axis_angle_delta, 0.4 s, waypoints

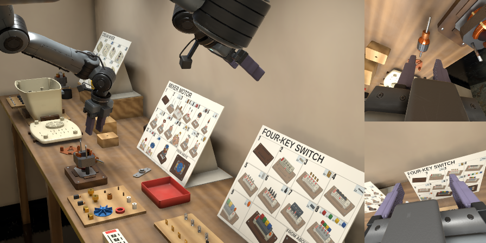R 471 -281 477, 74 -16 -65, -28 -95 -9, 94. L 461 428 141, -5 33 -94, -99 -14 0, 37. Base. Camera -417 -1061 720, 63 72 -31, 75 -66 0

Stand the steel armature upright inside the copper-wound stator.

right position: 0.0 0.0 0.0
left position: 0.3 0.3 -0.4; rotation: 0.21 0.00 -0.98 2.9; gripper: 2.8
base: 0.0 0.0 0.0
